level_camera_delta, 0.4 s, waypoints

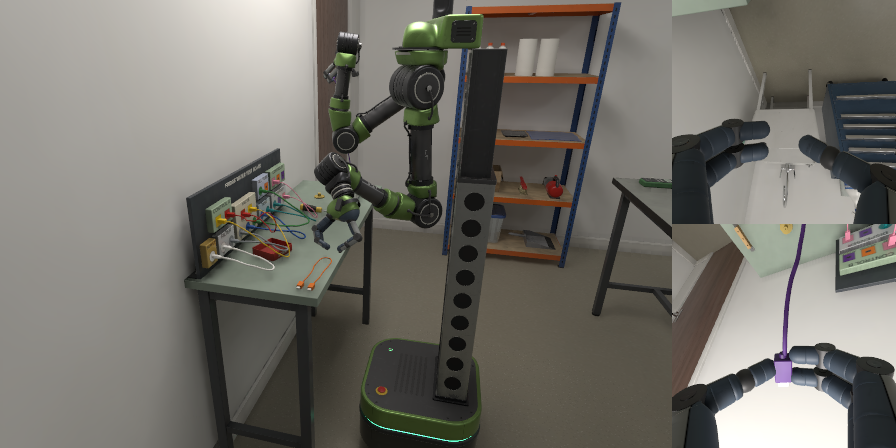R -21 113 1882, -48 66 58, -60 23 -76, 11, tips 0 -15 129, 12 13 130, -12 12 130. L -13 494 1038, -27 80 -53, 89 1 -45, 26, tips 0 22 130, 12 -21 130, -12 -21 130. Base. Camera 1544, 0 37 93, 100 0 0

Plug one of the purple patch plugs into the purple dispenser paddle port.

R486538378501472487489t500509496i500491496m500493496 L500501498500500500501t500500500i500500500m500500500
